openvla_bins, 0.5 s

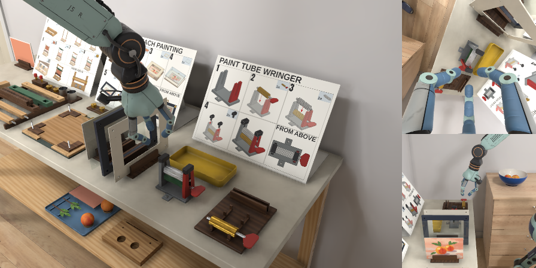R -116 -3 912, 16 69 71, 59 -64 49, 36, tips 0 -26 147, 23 13 147, -22 13 147. Base. Camera 697, 0 -85 -52

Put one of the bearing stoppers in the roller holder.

130 125 134 135 130 118 65 128 128 128 128 128 128 128 128 128 128 128 128
